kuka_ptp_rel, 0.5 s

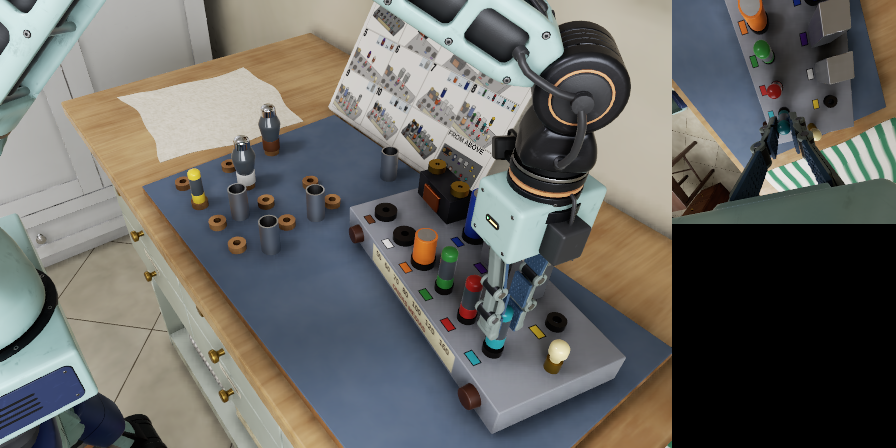R joints 16 39 -27 85 19 61 -126, 490 -317 131, 0 0 -100, 98 -21 0, 19. Torso joints 416. Base. Camera 117 -523 600, 44 61 -66, 81 -59 0

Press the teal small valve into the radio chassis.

PTP_REL {A1 0.69, A2 1.92, A3 0.90, A4 0.34, A5 0.63, A6 -2.10, A7 -0.41}
GRIP(1.1)
